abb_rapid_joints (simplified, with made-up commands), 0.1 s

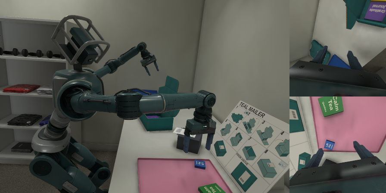R joints 111 56 -111 69 -78 91 -84, 526 -432 115, -1 1 -100, -99 -11 1, 97. L joints 110 55 -72 85 82 -99 -60, 545 351 318, 50 2 -87, -87 -3 -50, 64. Torso joints 259. Base. Camera 128 -1064 502, 24 94 -25, 97 -23 7
T_ROB_R: MoveAbsJ [110.5,55.7,-110.6,69.4,-77.7,91.4,-84.4], v10, fine, tool0;
T_ROB_R: g_MoveTo 96.6;
T_ROB_L: MoveAbsJ [109.5,55.2,-71.8,85.4,82.4,-99.4,-59.7], v10, fine, tool0;
T_ROB_L: g_MoveTo 64.3;
Set_torso [259.0];
Set_base [0.0,0.0,0.0];

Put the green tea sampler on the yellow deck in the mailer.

T_ROB_R: MoveAbsJ [110.2,55.5,-112.6,58.8,-77.3,91.5,-95.2], v500, fine, tool0;
T_ROB_L: MoveAbsJ [109.5,55.2,-71.9,85.4,82.3,-99.4,-59.6], v10, fine, tool0;
Set_base [0.0,0.1,0.0];
